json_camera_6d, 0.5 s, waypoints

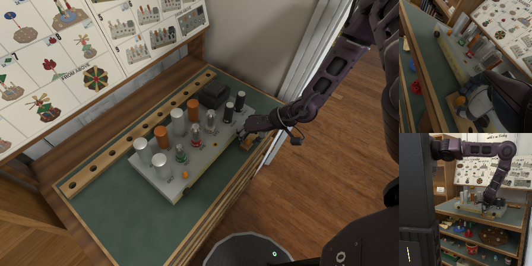R 162 23 672, -10 55 83, -98 -20 1, 28, tips 12 19 104, 20 59 105, 5 59 105, -9 34 55, -18 32 50. Base. Camera 614, -1 -56 -83
{"arm": {"position": [0.162, 0.023, 0.672], "rotation": [-0.171, 0.814, -0.555, -0.980, -0.197, 0.012], "gripper": 0.028, "thumb": [0.012, 0.019, 0.104], "index": [0.020, 0.059, 0.105], "middle": [0.005, 0.059, 0.105], "ring": [-0.009, 0.034, 0.055], "little": [-0.018, 0.032, 0.050]}, "base": [0.000, 0.000, 0.000]}

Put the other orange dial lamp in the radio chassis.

{"arm": {"position": [0.162, 0.024, 0.672], "rotation": [-0.179, 0.811, -0.556, -0.979, -0.203, 0.019], "gripper": 0.017, "thumb": [0.012, 0.023, 0.104], "index": [0.020, 0.053, 0.105], "middle": [0.005, 0.053, 0.105], "ring": [-0.009, 0.034, 0.055], "little": [-0.018, 0.032, 0.050]}, "base": [0.000, 0.000, 0.000]}
